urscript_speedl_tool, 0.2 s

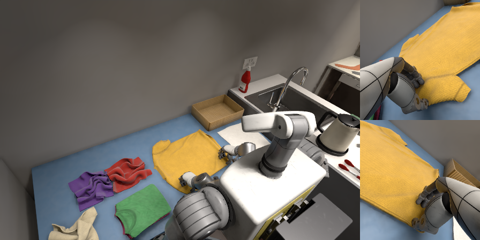R 338 1063 853, -3 100 3, -57 -4 82, 34, tips 15 27 134, 25 76 135, 7 77 135, -11 75 131. L 110 1060 657, -2 100 3, 57 3 -82, 35, tips 14 -25 135, 25 -76 136, 7 -76 136, -11 -77 131. Base. Camera 1081, 4 66 75, 100 -5 0

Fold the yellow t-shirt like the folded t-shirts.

speedl(in_tool([-0.001, 0.011, 0.011, 0.00, 0.00, 0.00]), a=5) # right
rq_move(239) # right
set_thumb([0.010, 0.079, -0.025]) # right
set_index([-0.005, -0.045, -0.013]) # right
set_middle([0.000, -0.027, -0.008]) # right
set_ring([0.000, -0.006, 0.000]) # right
speedl(in_tool([-0.001, -0.012, 0.005, 0.00, 0.00, 0.00]), a=5) # left
rq_move(190) # left
set_thumb([0.004, -0.042, -0.010]) # left
set_index([0.000, 0.023, -0.005]) # left
set_middle([0.000, 0.013, -0.005]) # left
set_ring([0.000, 0.026, 0.000]) # left
set_base([0.000, 0.000, 0.00])
